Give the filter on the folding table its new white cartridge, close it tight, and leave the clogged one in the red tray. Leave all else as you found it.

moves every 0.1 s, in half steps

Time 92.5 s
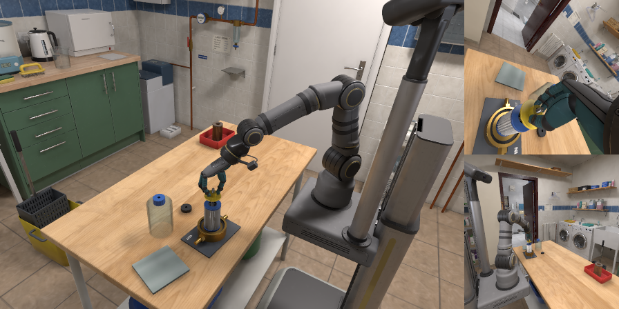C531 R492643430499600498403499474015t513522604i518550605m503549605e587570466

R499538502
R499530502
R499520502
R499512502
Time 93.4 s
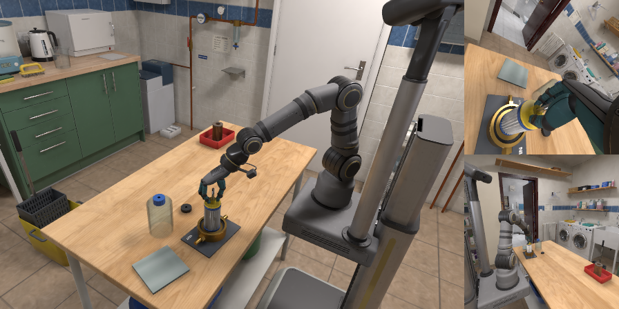C531 R492649430499600498403499474015t512522604i518550605m503549605e584571465

Rt501509498i500494498
R499500502500504500500t500503500i500498500
R499500502500508500500t500499500i500501500m500501500
R499500502500510500500t500499500i500501500m500502500
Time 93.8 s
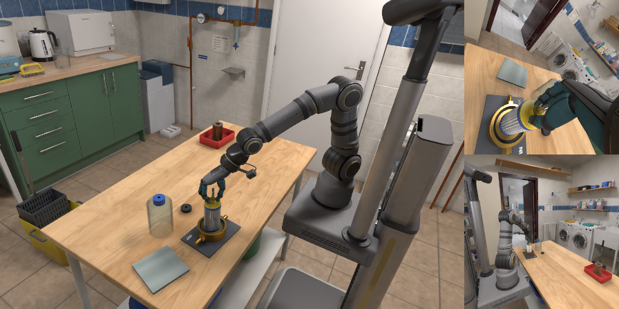C531 R492649430499600498403499476016t512521605i518550606m503549605e584571464

R499498502500508500500t500498500i500502500m500503500
R501492503t500498500i500503500m500503500
R501484503t500495500i500508500m500507500
R501468503t501490500i500513500m500514500
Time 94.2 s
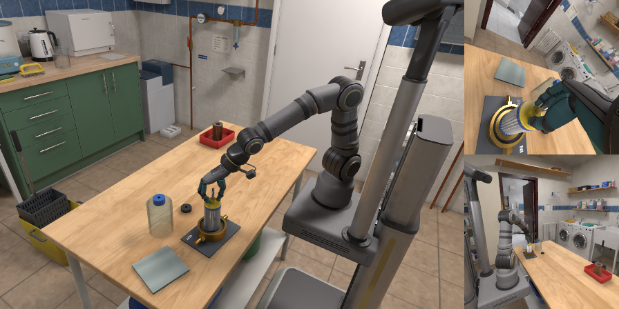C531 R492649430499600498402499480021t512519605i518553605m503552605e585570464

R499454502501498498500t501486500i500517500m500518500
R499434502t501483500i500519500m500520500
R495422502t500484500i500517500m500518500
R463428504500498500500t500491500
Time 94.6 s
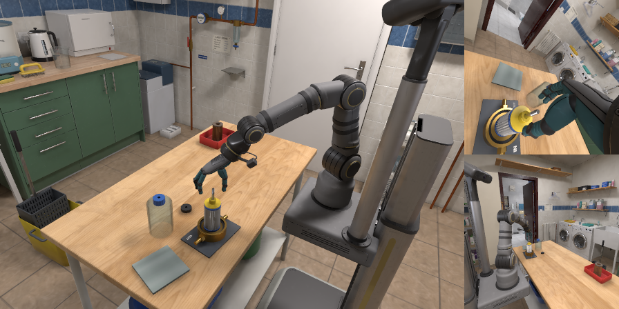C531 R492640430500600498402499479057t513503605i518573606m503573605e588570466

R427446505502496501500t500497500
R396474508
R385494509
R382512510500498500500
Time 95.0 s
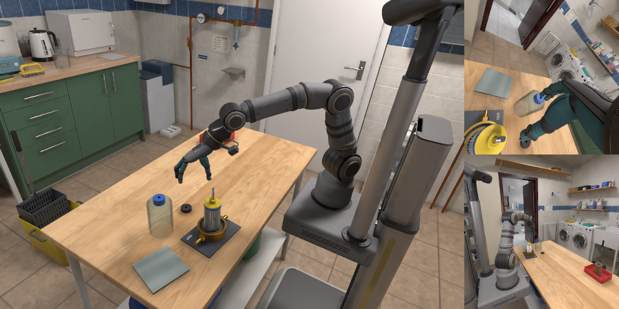C531 R476631431500600499403500477071t513497605i518581606m503581605e576574462

R385522509e395566474
R396534508500498500500e406570479
R410540508499498502500
R432544507501498503500
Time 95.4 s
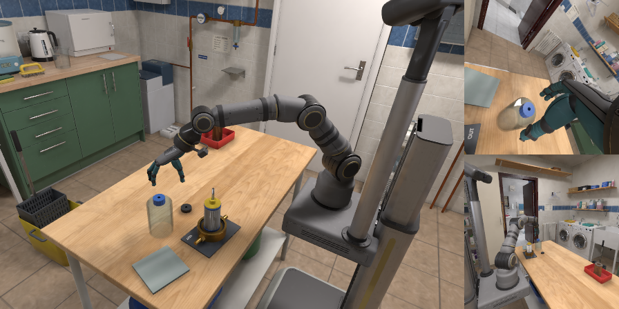C531 R457636432501600500403501476071t513497605i518581606m503581605e558586458

R454542507501498503500
R476534504
R488524501499498502500
R496514500
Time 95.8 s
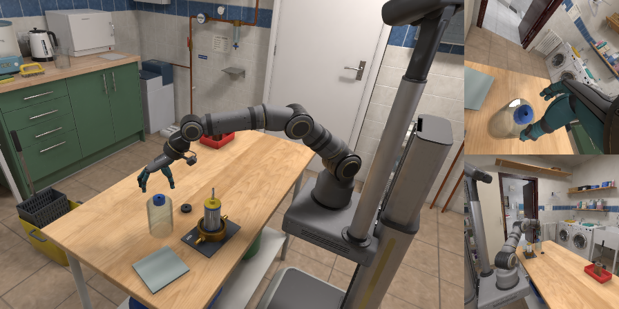C531 R450643433500600500403500475071t513497605i518581606m503581605e552593458

hold
R501500503
hold
R501498503
R501502503i500499500m500497500
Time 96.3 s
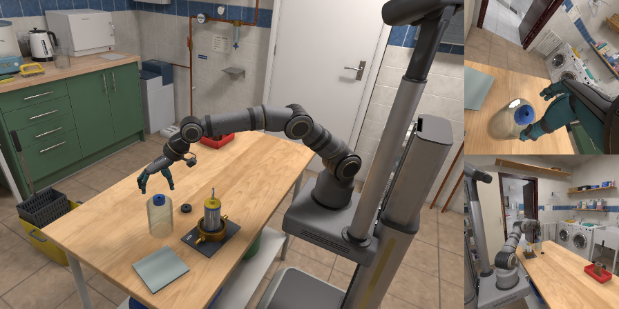C531 R450644433500600500403500474071t513497605i518581606m503581605e552593458

R502516501t500506500i500493500m500492500
R504532500t500510500i500489500m500488500
R504544500i500490500m500488500
R502542501t500508500i500490500m500488500
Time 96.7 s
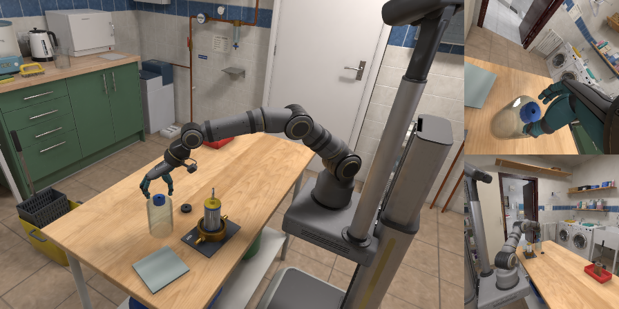C531 R451650432500600500403500474051t513506605i518570606m503569605e552593458

R502530501t500508500i500489500m500488500
R501516503t500509500i500488500m500490500
Rt500508500i500494500m500495500
Rt500510500i500499500m500497500
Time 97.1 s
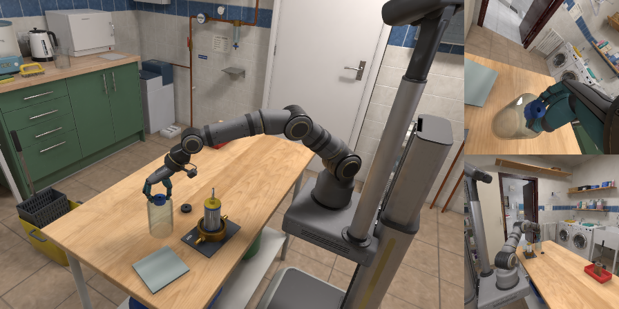C531 R451653432500600500403500474033t513514605i518560606m503559605e551593458

Rt500502499i500495499m500498499
Rt501508498i499488497m500495498
Rt501510497i499486496m501494498
R502496501t501512497i499489497
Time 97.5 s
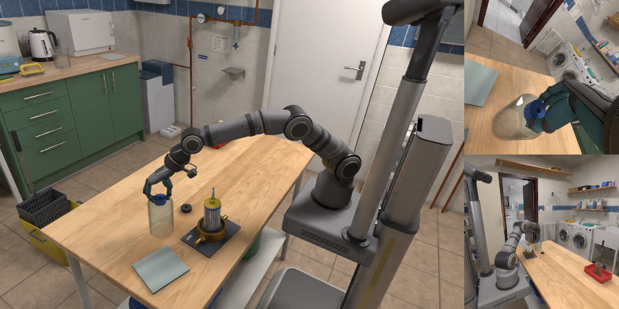C531 R451653433500600500403500474030t513514605i517557605m503556605e551593458

R502486501t501516497i500489497m500495499
R502474501i500489498
R502458501
R504444502
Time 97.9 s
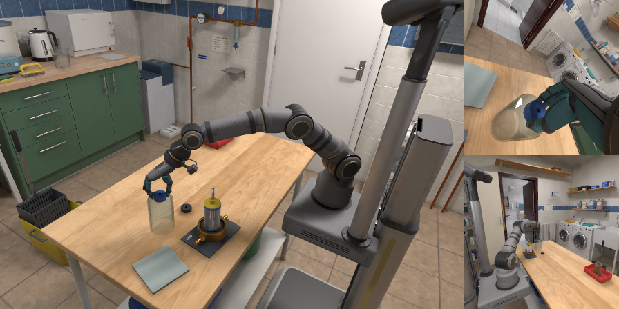C531 R451648432500600500403500474029t513515604i518557606m503556605e552593458

R508428502t501516497i499488497
R514414502t501518496i499487496m501495498
R526402501t502521495i499485495m501494498
R539394501
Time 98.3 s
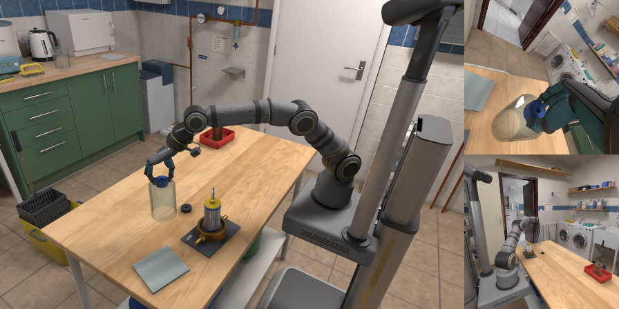C531 R453635432500600500403500474029t513515604i518557606m503556605e555589458

R554392499
R566394501
R578402500
R585408499
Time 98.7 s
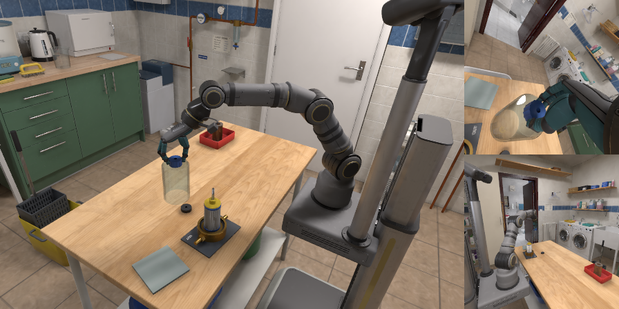C531 R466614432499600500403499474029t513515604i518557606m504555605e565580460

R592420498
R595430497
R592446498
R584460500
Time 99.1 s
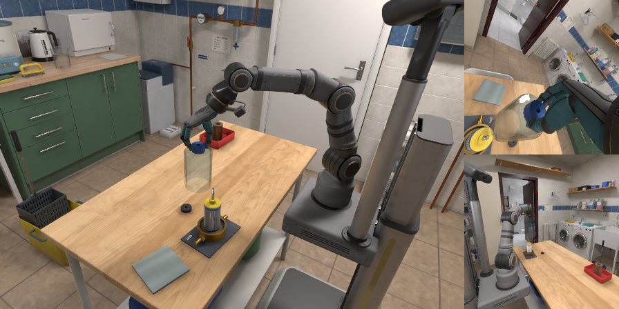C531 R481603431499600500403499474029t513515604i518557606m504555605e579572463

R572478499
R555490500
R538500500
R521506501
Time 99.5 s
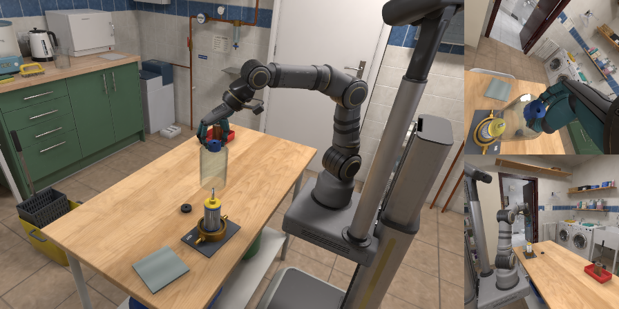C531 R492601431499600500403499474029t513515604i518557606m504555605e589569467

R508508502
R504506502
hold
hold
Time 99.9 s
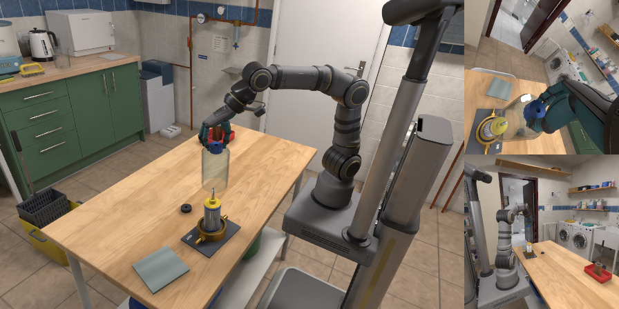C531 R493602431500600500403500474029t513515604i518557606m504555605e590569467

hold
R496516503
R494534504
R494558504
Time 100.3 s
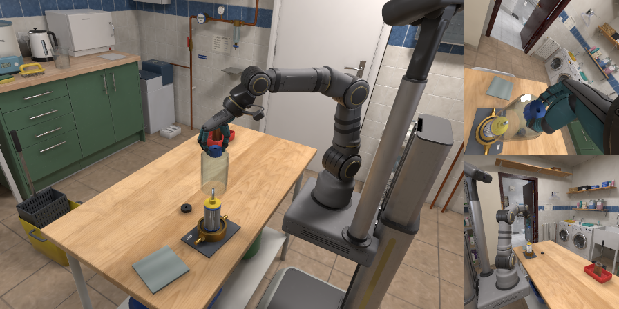C531 R492606431500600500403500474029t513515604i518557606m504555605e590569467

R496570505
R498578504
R499580502
R501576503
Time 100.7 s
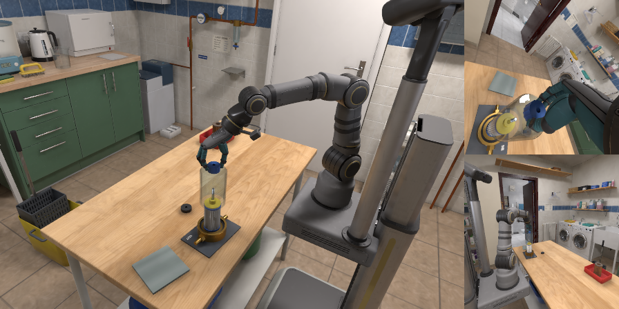C531 R492621431500600500403500474029t513515604i518557606m504555605e590569467

R501570503
R501556503
R501544503
R499526502
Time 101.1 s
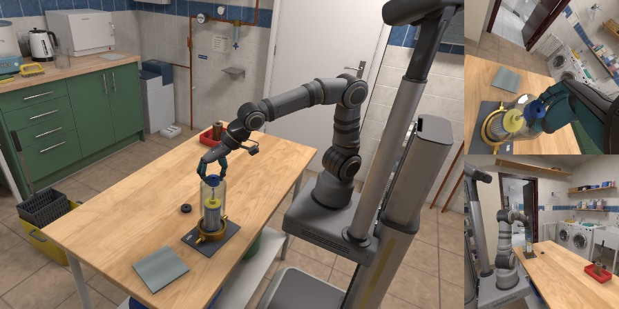C531 R492631431500600500403500474029t513515604i518557606m504555605e589569467

R499514502
hold
R501502503
hold
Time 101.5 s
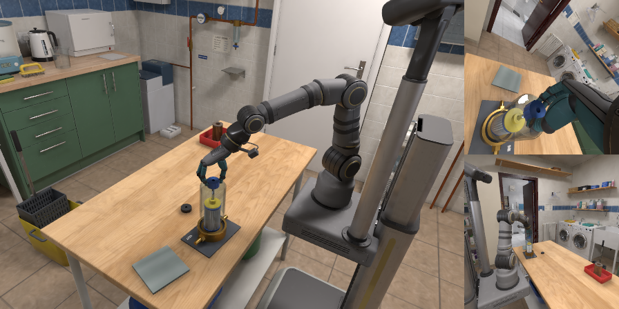C531 R492632431500600500403500474029t513515604i518557606m504555605e589569467

R501498503
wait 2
R499502502497500501500
R499506502
R501508503
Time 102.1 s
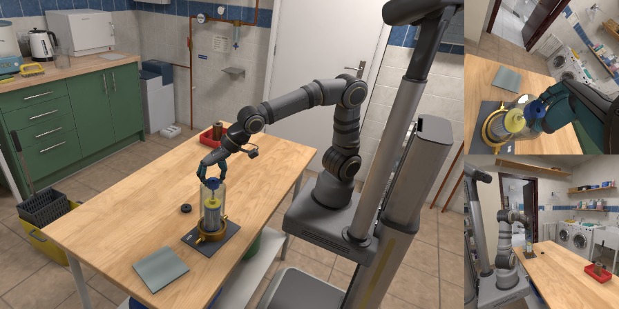C531 R492633431499600499403499474029t513515604i518557606m504555605e589569467

R501510503
R501510503
R501512503
R501510503
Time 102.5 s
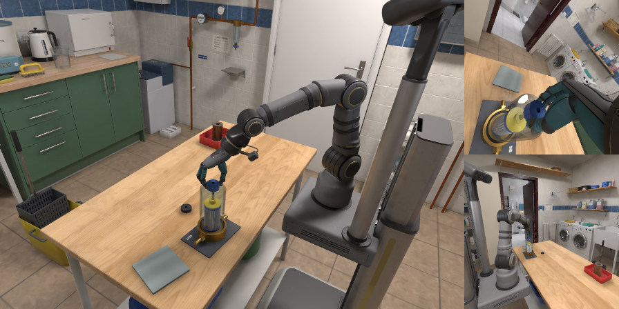C531 R492635431499600499403499474029t513515604i518557606m504555605e588569467

R501510503
R499510502
R499512502
R499512502t503521495i499485495m500494498
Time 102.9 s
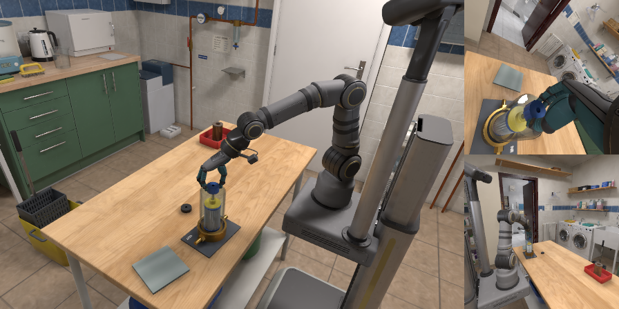C531 R492638431499600499403499474029t513515604i518557606m504555605e588570466

R501510503
R501510503
R501510503
R501510503
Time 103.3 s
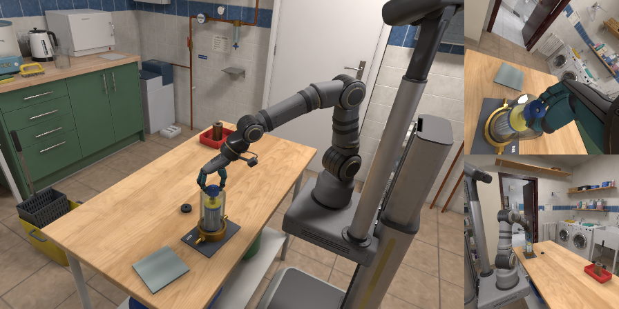C531 R492640431499600499403499474029t514515604i518557606m503555605e587570466

R501510503
R501512503
R499512502
R499510502
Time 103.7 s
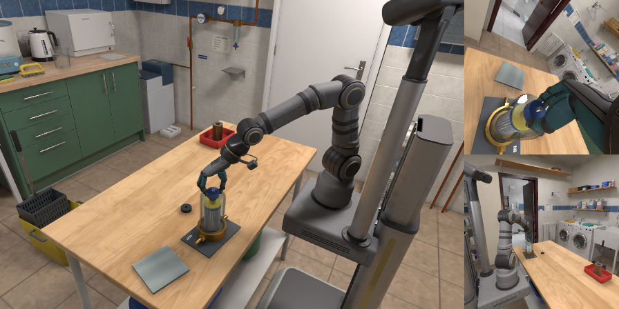C531 R492642431499600499403499474029t514515605i518557606m503555605e587570466

R499510502
hold
hold
hold
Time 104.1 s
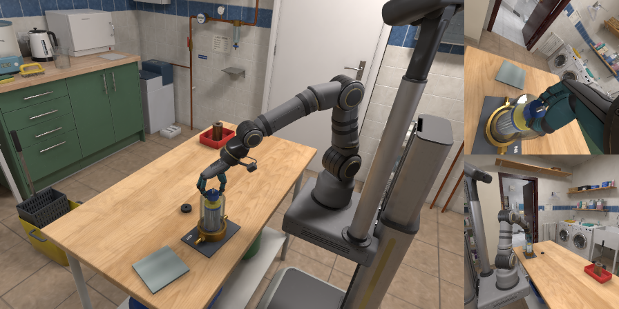C531 R492644431499600499403499474029t514515604i518557606m503555605e586570465

R501498503500496500500t500516497i500488497m500496499
R501498503500492500500t500506499i500496499m500499499
R501498503500490500500t500499500i500501500m500501500
R499498502500490500500t500499500i499501500m500501500
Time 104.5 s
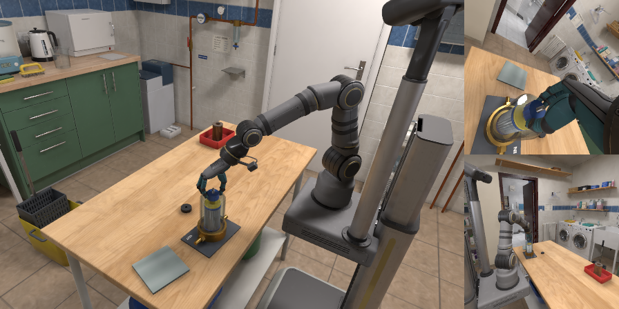C531 R492644431500600499404499471031t514513605i518558606m503556605e586570466

R499494502500488500500t500498500i500502500m500502500
R499490502498488499500t500498500i500502500m500503500
R501480503500488500500t500495500i500507500m500507500
R501470503500488500500t500491499i500512499m500513500
